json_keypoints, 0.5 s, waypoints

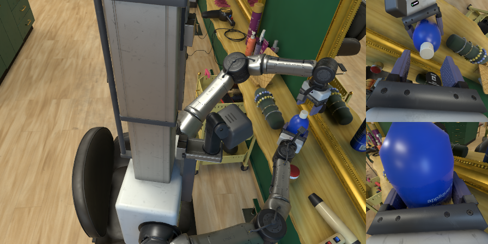R 546 395 138, 42 91 0, 91 -42 0, 76. L 544 391 286, 0 0 -100, -56 83 0, 60. Base. Camera 116 -496 1008, -6 70 -71, 99 13 5
{"right": {"points": [495.0, 286.3, 137.6, 502.2, 415.4, 137.8, 589.6, 374.6, 138.0]}, "left": {"points": [544.1, 391.3, 405.9, 521.6, 423.9, 285.8, 566.7, 357.8, 286.1]}, "base": [0.0, 0.0, 0.000]}

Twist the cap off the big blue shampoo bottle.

{"right": {"points": [495.0, 286.4, 137.5, 507.0, 413.4, 137.7, 585.3, 376.6, 137.9]}, "left": {"points": [543.4, 390.2, 367.6, 525.3, 416.5, 247.5, 561.5, 362.8, 247.7]}}
